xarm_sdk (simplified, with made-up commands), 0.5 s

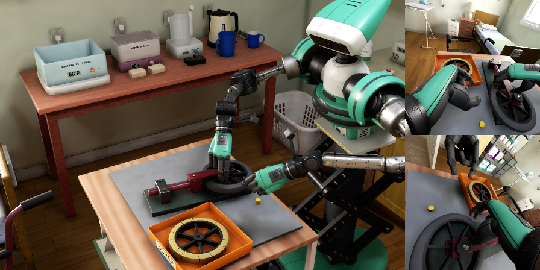R 549 88 118, 0 1 -100, 50 86 1, 48, tips 2 16 123, 24 79 125, 7 79 125, -10 40 66, -21 40 60. L 513 224 164, 21 -71 -67, -96 -28 0, 24, tips 15 -20 124, 16 -74 125, 7 -44 74, -10 -40 66, -22 -39 60. Base. Camera 1033 1345 1053, -26 -82 -50, -95 32 -2
right.set_servo_cartesian([548.7, 87.6, 118.1, 179.4, -0.2, 149.7])
right.set_gripper_position(428)
right.move_thumb(1.9, 15.9, 122.8)
right.move_index(23.9, 79.1, 125.0)
right.move_middle(6.6, 79.5, 125.4)
right.move_ring(-10.0, 40.1, 65.9)
right.move_little(-21.1, 39.6, 59.6)
left.set_servo_cartesian([512.5, 223.8, 163.6, -179.8, -48.0, -74.1])
left.set_gripper_position(208)
left.move_thumb(15.3, -20.1, 124.2)
left.move_index(15.5, -73.6, 125.0)
left.move_middle(6.6, -43.7, 74.3)
left.move_ring(-9.7, -40.1, 66.0)
left.move_little(-21.5, -38.7, 59.7)
base.move(0.0, 0.0, 0.0)

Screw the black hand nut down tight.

right.set_servo_cartesian([539.6, 46.7, 113.8, 179.4, -0.4, 153.3])
right.set_gripper_position(649)
right.move_thumb(27.9, -7.8, 121.7)
right.move_index(23.9, 78.6, 125.0)
right.move_middle(6.6, 79.8, 125.3)
right.move_ring(-10.1, 40.3, 65.9)
right.move_little(-21.2, 39.4, 59.2)
left.set_servo_cartesian([512.5, 222.4, 164.3, -179.7, -47.9, -74.2])
left.set_gripper_position(209)
left.move_thumb(15.4, -19.9, 124.2)
left.move_middle(6.6, -43.7, 74.4)
left.move_ring(-9.8, -40.2, 65.4)
left.move_little(-21.4, -38.7, 59.8)
base.move(0.2, 0.2, 0.0)
